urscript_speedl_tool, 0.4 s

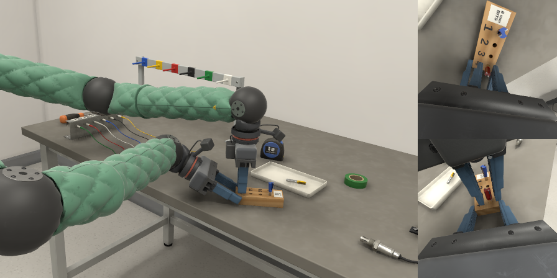R 95 490 931, 88 47 -8, -9 -1 -100, 50. L 107 463 921, 1 100 0, -1 0 -100, 21. Camera 509, 2 35 94, 100 -5 0

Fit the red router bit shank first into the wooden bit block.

speedl(in_tool([-0.001, 0.000, -0.031, 0.00, 0.00, 0.00]), a=5) # right
rq_move(73) # right
speedl(in_tool([0.001, 0.001, -0.033, 0.00, 0.00, 0.00]), a=5) # left
rq_move(191) # left
